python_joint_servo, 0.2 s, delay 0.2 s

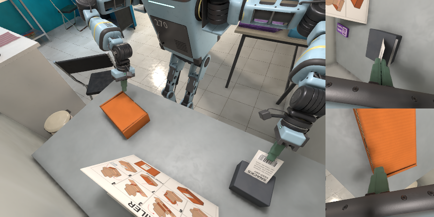R joints 114 11 -113 100 72 -69 8, 480 -8 136, 32 -2 -95, 95 -5 32, 0. L joints 97 106 -97 92 95 -40 -95, 368 699 171, 53 10 -84, -83 -15 -54, 0. Torso joints 469. Base. Camera 700 587 700, -37 -47 -80, -69 72 -11
right.servo_j([1.986, 0.184, -1.969, 1.737, 1.262, -1.212, 0.134])
right.gripper.move(0.000)
left.servo_j([1.698, 1.842, -1.688, 1.614, 1.656, -0.701, -1.659])
left.gripper.move(0.000)
torso.move(0.469)
base.move(0.000, 0.000, 0.000)

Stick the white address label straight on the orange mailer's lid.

right.servo_j([1.985, 0.183, -1.969, 1.736, 1.263, -1.213, 0.134])
left.servo_j([1.657, 1.855, -1.569, 1.849, 1.458, -0.772, -1.369])
